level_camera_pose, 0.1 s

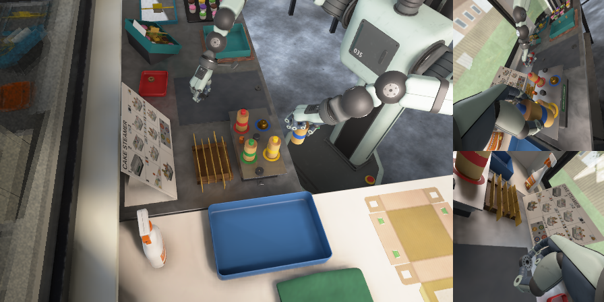R -54 854 816, 0 100 1, -59 1 -81, 11, tips 14 22 91, 15 54 92, 6 37 55, -8 34 49. L 232 698 559, -1 100 0, 87 1 -49, 29, tips 13 -18 104, 19 -60 105, 6 -59 105, -8 -36 47. Base. Camera 929, 3 82 57, 100 -4 0
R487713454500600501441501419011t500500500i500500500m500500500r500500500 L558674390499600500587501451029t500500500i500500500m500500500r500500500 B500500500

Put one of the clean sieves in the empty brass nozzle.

R496704450500600501457501410000t500505498i501493497m500500499r500500499 L558674390499600500587500451014t503472490i498515495m500513495
